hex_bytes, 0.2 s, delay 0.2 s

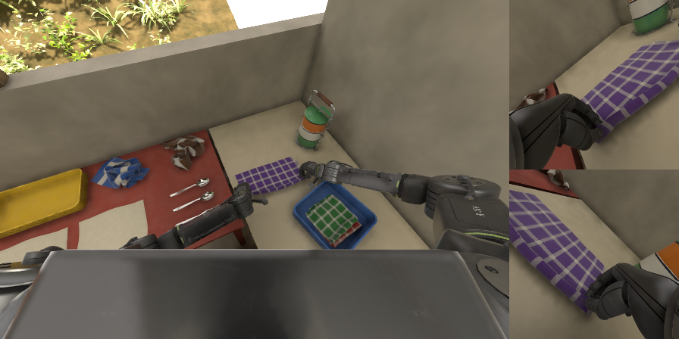R 231 708 372, 0 100 0, -43 0 91, 0, tips 14 37 102, 19 47 105, 5 44 104, -8 36 47, -18 35 43. L -27 707 277, 15 99 3, 21 0 -98, 0, tips 15 -37 102, 20 -48 105, 6 -47 104, -9 -36 47, -18 -35 43. Base. Head 0 60. Camera 1536, 0 87 50, 100 0 0

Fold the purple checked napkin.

800800800800800800FFF8008008008008008008008008008008008008008008008008008008007F7801FFF800800800800800800800800800800800800800800800800800800800800
